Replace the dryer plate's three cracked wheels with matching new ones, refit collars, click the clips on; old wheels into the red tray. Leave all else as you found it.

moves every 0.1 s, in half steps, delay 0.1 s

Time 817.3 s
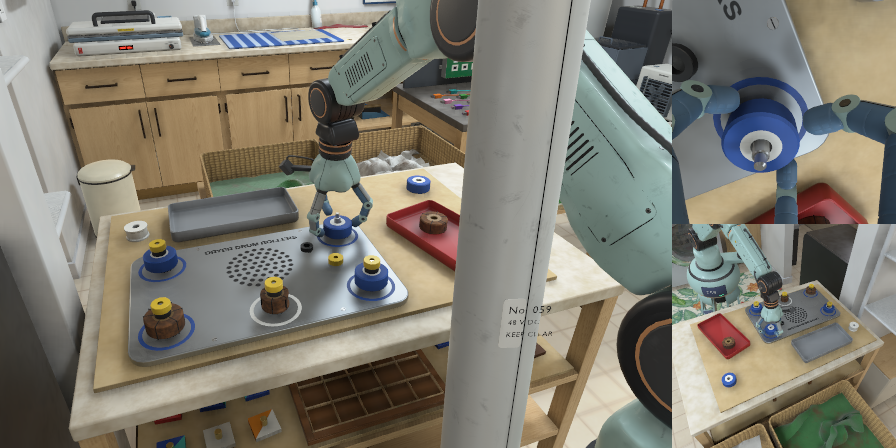C529 R498615462497600509557495582062t500455644i524513634m463524644e542512392

R500476500i509505507m502497499
R500464500t500504499
R500462500t500502499i502501501
R500476500t500500499m501499500
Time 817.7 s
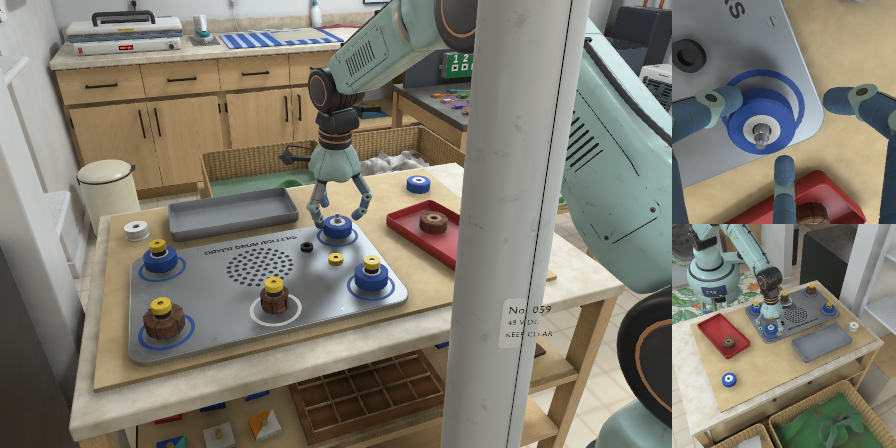C529 R499609462497600509557495582068t500458644i535520644m463522644e542510391

Rt500499500
R500500500t500499500
hold
Rt500504497i495498493m505497493
R500500500t500509493i490495489m510494489
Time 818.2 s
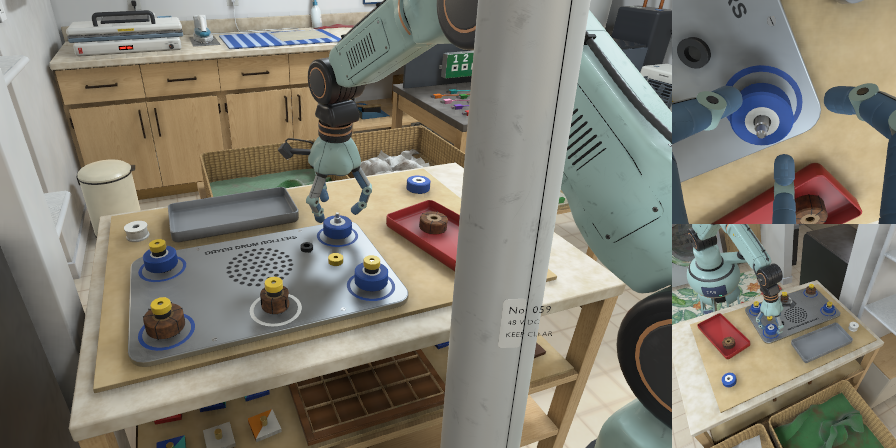C529 R498607462497600509557495582067t500458644i535520644m464521644e543509390

R500498500t500512489i491495490m510494490
R500500500t500510492i498498495m504497495
R499500497i498499498m502499498
R490490487498498499500t500502501i498499499m502499499
